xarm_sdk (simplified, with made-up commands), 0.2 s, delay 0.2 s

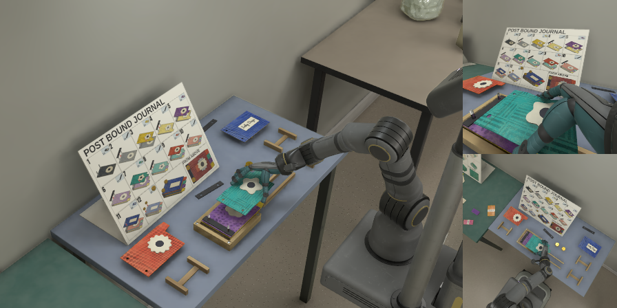R 458 141 74, 7 66 -75, 100 -1 9, 81, tips 13 -17 100, 17 90 104, 4 93 104. Base. Camera -220 1197 1264, 44 -63 -64, -80 -60 4
arm.set_servo_cartesian([458.2, 141.5, 73.8, 173.3, -41.2, 94.1])
arm.set_gripper_position(850)
arm.move_thumb(13.1, -16.6, 99.9)
arm.move_index(17.4, 89.5, 104.1)
arm.move_middle(3.7, 93.0, 103.6)
base.move(0.0, 0.0, 0.0)

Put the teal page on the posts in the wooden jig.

arm.set_servo_cartesian([462.0, 200.2, 71.3, 173.1, -41.3, 94.3])
arm.move_thumb(13.3, -16.0, 100.1)
arm.move_index(17.5, 89.5, 104.2)
arm.move_middle(3.7, 91.5, 104.1)
